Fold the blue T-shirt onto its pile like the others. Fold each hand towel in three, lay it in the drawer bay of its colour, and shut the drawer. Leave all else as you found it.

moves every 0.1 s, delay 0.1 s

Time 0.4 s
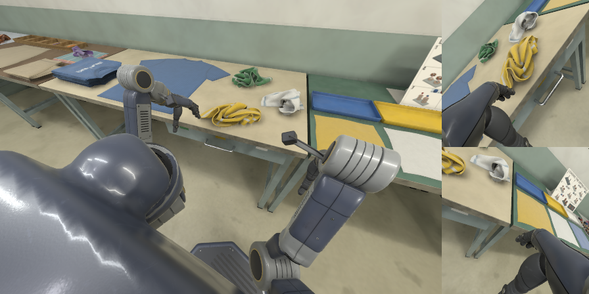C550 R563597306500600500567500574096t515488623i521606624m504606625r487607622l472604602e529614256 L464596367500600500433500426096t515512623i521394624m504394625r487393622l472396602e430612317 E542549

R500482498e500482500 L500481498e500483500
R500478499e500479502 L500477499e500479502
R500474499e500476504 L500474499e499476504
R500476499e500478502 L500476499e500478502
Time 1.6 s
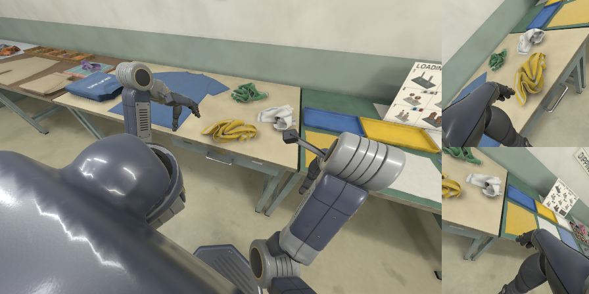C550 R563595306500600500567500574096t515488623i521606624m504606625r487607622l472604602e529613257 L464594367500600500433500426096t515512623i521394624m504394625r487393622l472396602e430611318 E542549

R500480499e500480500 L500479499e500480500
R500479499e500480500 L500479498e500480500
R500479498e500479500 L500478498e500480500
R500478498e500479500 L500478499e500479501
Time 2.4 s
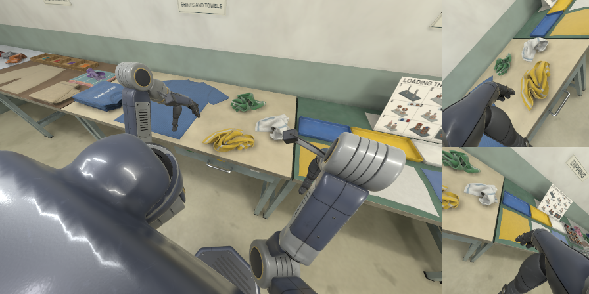C550 R563595306500600500567500574096t515488623i521606624m504606625r487607622l472604602e529613257 L464594367500600500433500426096t515512623i521394624m504394625r487393622l472396602e430611318 E542549

R500479498e499479500 L500479499e500479500
R500478499e499479501 L500478498e500479501
R500479499e500480500 L500479498e500480500
R501482498e500482498 L500481498e501481498
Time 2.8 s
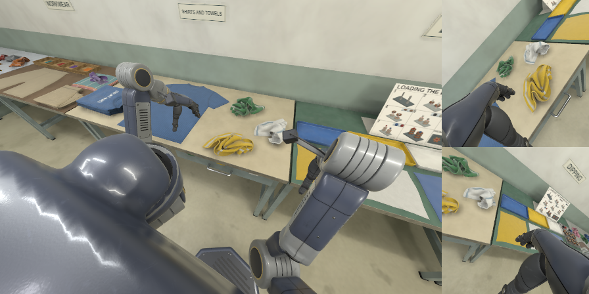C550 R563595306500600500567500574096t515488623i521606624m504606625r487607622l472604602e528613257 L464595367500600500433500426096t515512623i521394624m504394625r487393622l472396602e430611318 E542549

R501485498e500484495 L500485499e501484496
R500489498e500488497 L500489499e501489497
R500494499e500494499 L500493498e500494499
R500498499
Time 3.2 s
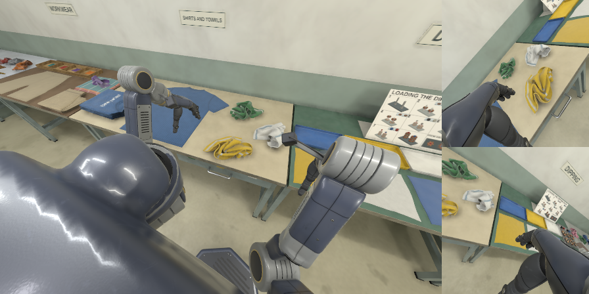C550 R563597306500600500567500574096t515488623i521606624m504606625r487607622l472604602e529614256 L464597367500600500433500426096t515512623i521394624m504394625r487393622l472396602e430612317 E542549

hold
hold
hold
E509500
E533500
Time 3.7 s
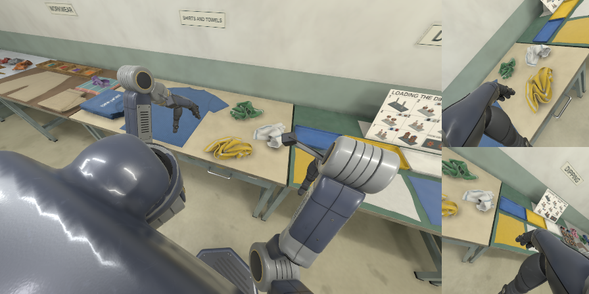C550 R563597306500600500567500574096t515488623i521606624m504606625r487607622l472604602e529613256 L465596367500600500433500426096t515512623i521394624m504394625r487393622l472396602e430611317 E542549

E564500
E589500
E597500
E582500
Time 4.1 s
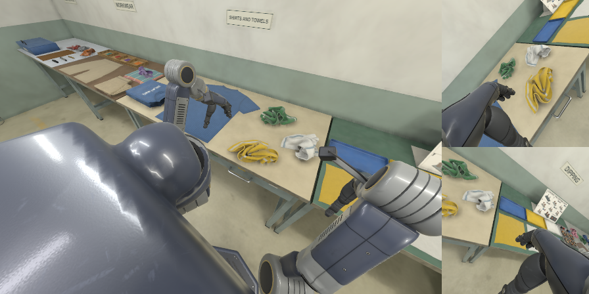C550 R581597285500600500585500553096t515488623i521606624m504606625r487607622l472604602e534613246 L503596371500600500415500448096t515512623i521394624m504394625r487393622l472396602e456611332 E558549

E552500
hold
hold
hold
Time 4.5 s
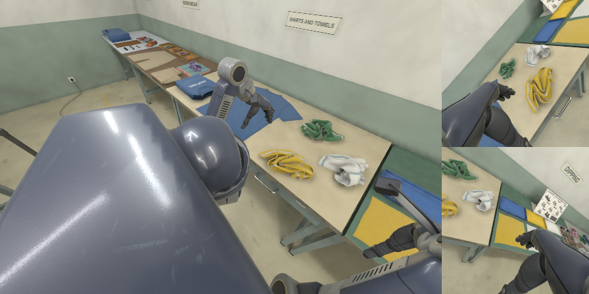C550 R591597264500600500595500532096t515488623i521606624m504606625r487607622l472604602e536613237 L535596366500600500405500469096t515512623i521394624m504394625r487393622l472396602e480611339 E571549

hold
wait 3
B500503501
B501507502
L499500500 B501511503
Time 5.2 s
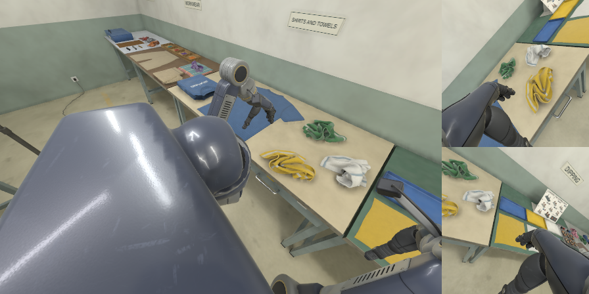C550 R591597264500600500595500531096t515488623i521606624m504606625r487607622l472604602e536613238 L535596366500600500405500469096t515512623i521394624m504394625r487393622l472396602e480611339 E572549

B501516504
B501521506
B502525507
B502528508
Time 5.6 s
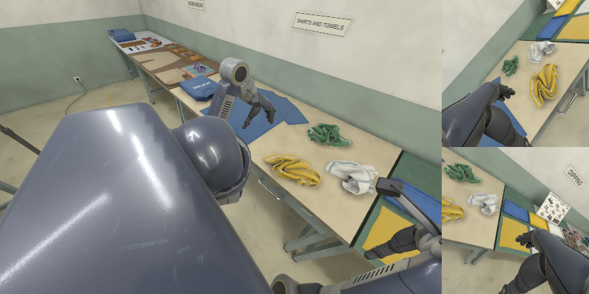C550 R591597264500600500595500532096t515488623i521606624m504606625r487607622l472604602e536613236 L536596366500600500405500469096t515512623i521394624m504394625r487393622l472396602e481611338 E572549

B502532509
B502536510
B503540511
B503544512
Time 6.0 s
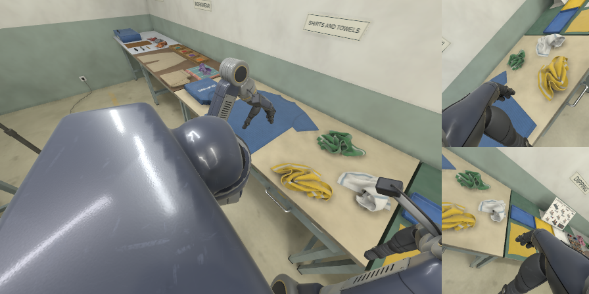C550 R591597264500600500595500531096t515488623i521606624m504606625r487607622l472604602e536613236 L535596366500600500405500469096t515512623i521394624m504394625r487393622l472396602e481611337 E572549

B503547513
B503549514
B503552515
B504555515
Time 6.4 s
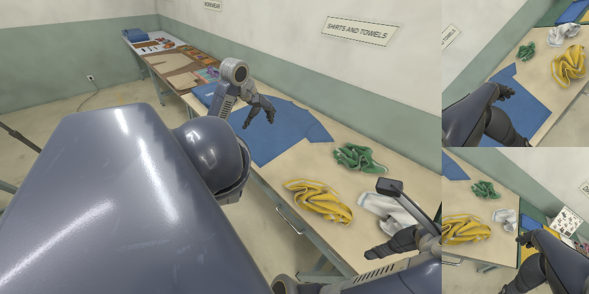C550 R591597264500600500595500532096t515488623i521606624m504606625r487607622l472604602e537613234 L535596366500600500405500469096t515512623i521394624m504394625r487393622l472396602e482611336 E572549

B504557516
B504558516
B503560517
B504562517
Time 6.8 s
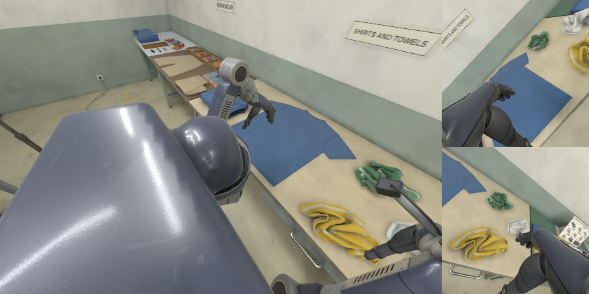C550 R591597264500600500595500531096t515488623i521606624m504606625r487607622l472604602e537613234 L536596366500600500405500469096t515512623i521394624m504394625r487393622l472396602e482611336 E572549

B504562517
B504563518
B504563518
B504563517
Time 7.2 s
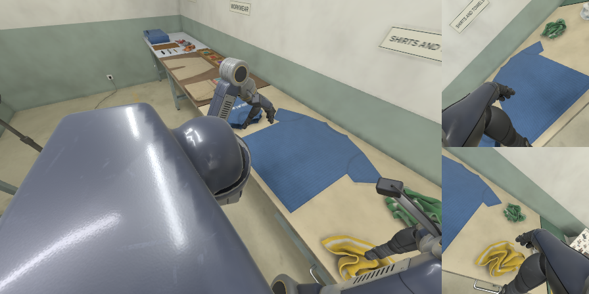C550 R591597264500600500595500531096t515488623i521606624m504606625r487607622l472604602e537613234 L536596366500600500405500469096t515512623i521394624m504394625r487393622l472396602e482611336 E572549

B504563517
B504562518
B503561518
B503560517
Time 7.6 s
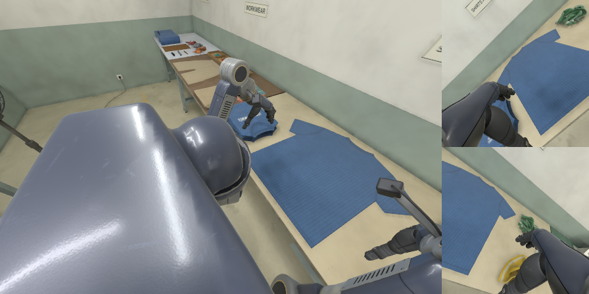C550 R591597264500600500595500531096t515488623i521606624m504606625r487607622l472604602e537613233 L536596366500600500405500469096t515512623i521394624m504394625r487393622l472396602e482611335 E572549

B504558516
B504556515
B503554515
B503552514
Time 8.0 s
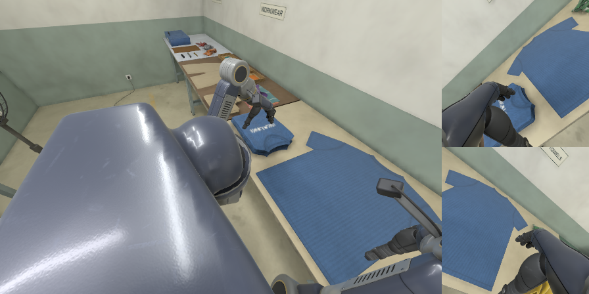C550 R591597263500600500595500531096t515488623i521606624m504606625r487607622l472604602e537613234 L536596366500600500405500469096t515512623i521394624m504394625r487393622l472396602e482611336 E572549

B503549514
B503546513
B503542512
B503539511
